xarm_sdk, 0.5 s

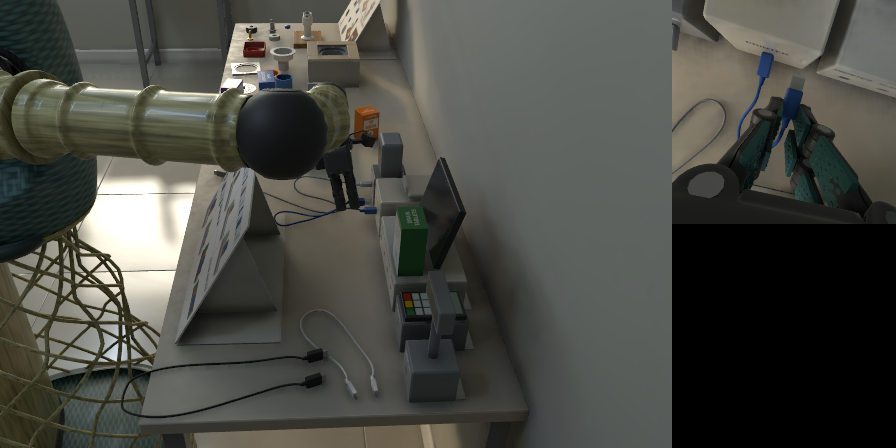R 700 -93 97, 19 -3 -98, -19 -98 -1, 14. Base. Camera 394 -1217 853, 20 79 -58, 97 -24 1
arm.set_servo_cartesian([700.2, -92.8, 96.6, -179.4, -11.0, -11.3])
arm.set_gripper_position(106)
base.move(0.0, 0.0, 0.0)

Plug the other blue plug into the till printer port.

arm.set_servo_cartesian([700.9, -91.2, 92.4, -179.4, -11.2, -11.2])
arm.set_gripper_position(63)
base.move(0.1, 0.0, 0.0)
